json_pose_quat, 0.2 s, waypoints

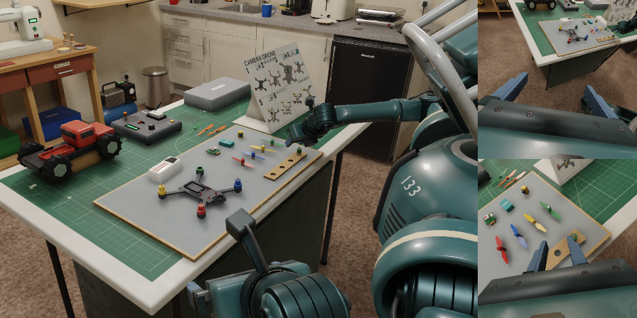R 489 -502 87, 53 -46 -71, -65 -76 0, 38. L 303 282 269, 59 -56 -58, -69 -72 -1, 110. Base. Camera 126 634 674, 39 -78 -48, -89 -45 1
{"right": {"position": [0.489, -0.502, 0.087], "rotation": [0.132, 0.869, -0.318, 0.356], "gripper": 0.038}, "left": {"position": [0.303, 0.282, 0.269], "rotation": [0.166, 0.825, -0.334, 0.425], "gripper": 0.110}, "base": [0.000, 0.000, 0.000]}

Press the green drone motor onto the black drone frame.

{"right": {"position": [0.480, -0.530, 0.083], "rotation": [0.157, 0.844, -0.369, 0.355]}, "left": {"position": [0.303, 0.282, 0.268]}}
